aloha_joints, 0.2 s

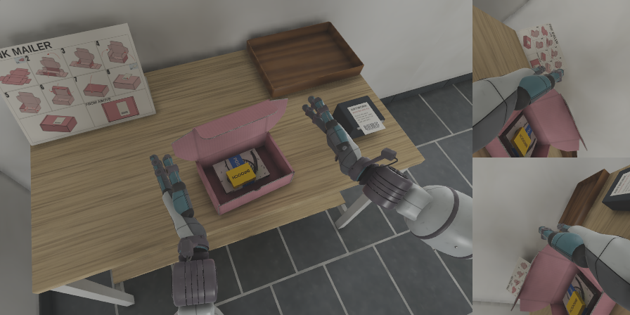R joints 38 54 -24 128 9 -30 148, 697 -171 1014, 50 86 2, 84 -48 -25, 58, tips 88 108 107, 47 181 115, 8 193 122. L joints 27 8 -10 136 4 -50 108, 665 90 1023, 67 -74 3, -73 -64 25, 59, tips 89 -108 107, 47 -181 115, 8 -194 121. Torso joints 422. Base. Camera 329 132 1658, 47 -17 -87, -33 -94 1
[0.472, 0.140, -0.169, 2.380, 0.067, -0.881, 1.882, 0.50, 0.089, -0.108, 0.107, 0.047, -0.181, 0.115, 0.008, -0.194, 0.121, 0.669, 0.939, -0.419, 2.237, 0.151, -0.521, 2.576, 0.49, 0.088, 0.108, 0.107, 0.047, 0.181, 0.115, 0.008, 0.193, 0.122, 0.422, 0.000, 0.000, 0.000]

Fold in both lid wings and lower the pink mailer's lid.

[0.589, 0.101, -0.268, 2.307, -0.197, -1.007, 2.041, 0.50, 0.088, -0.108, 0.107, 0.047, -0.181, 0.115, 0.007, -0.194, 0.121, 0.801, 0.793, -0.489, 2.215, 0.088, -0.778, 2.540, 0.49, 0.089, 0.108, 0.106, 0.047, 0.181, 0.115, 0.008, 0.194, 0.121, 0.421, 0.000, 0.000, 0.000]
